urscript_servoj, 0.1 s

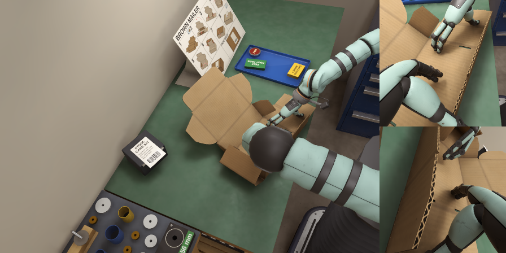R joints 44 55 -70 101 67 -37 13, 427 -154 -3, 2 1 -100, 58 82 2, 81, tips 13 -31 89, 17 110 90, 3 111 91. L joints 100 26 -130 89 158 -16 -3, 404 12 48, -50 -6 -87, -67 67 33, 81, tips 13 14 102, 18 -89 104, 3 -90 105. Torso joints 336. Base. Camera 247 565 996, 41 -43 -81, -83 -54 -13
servoj([0.7607, 0.9681, -1.2232, 1.7688, 1.1763, -0.6474, 0.2332]) # right
rq_move(0) # right
set_thumb([0.013, -0.031, 0.089]) # right
set_index([0.017, 0.110, 0.090]) # right
set_middle([0.003, 0.111, 0.091]) # right
servoj([1.7533, 0.4596, -2.2756, 1.5552, 2.7495, -0.2787, -0.0550]) # left
rq_move(0) # left
set_thumb([0.013, 0.014, 0.102]) # left
set_index([0.018, -0.089, 0.104]) # left
set_middle([0.003, -0.090, 0.105]) # left
set_torso([0.336])
set_base([0.000, 0.000, 0.0000])

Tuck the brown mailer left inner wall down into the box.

servoj([0.7661, 0.9532, -1.2373, 1.7444, 1.1903, -0.6582, 0.2266]) # right
set_middle([0.003, 0.103, 0.096]) # right
servoj([1.7199, 0.4060, -2.2499, 1.4173, 2.7768, -0.5019, 0.0676]) # left
set_thumb([0.012, 0.008, 0.103]) # left
set_base([0.000, 0.000, -0.0006])
